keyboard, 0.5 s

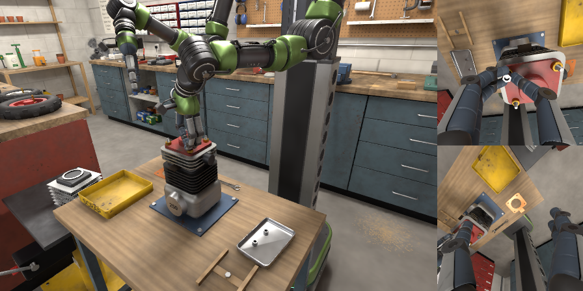R -282 164 834, 0 100 0, -28 0 96, 126, tips 0 -75 146, 12 74 147, -12 74 147. L -94 295 627, -1 100 -3, -62 2 79, 2, tips 0 8 145, 12 -10 145, -12 -11 146. Base. Camera 549, -2 44 90, 100 4 0

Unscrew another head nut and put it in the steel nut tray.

L> a1 s4 i1 q53 x2 thumb 0 -4 -2 index 0 3 0 middle 0 3 -1
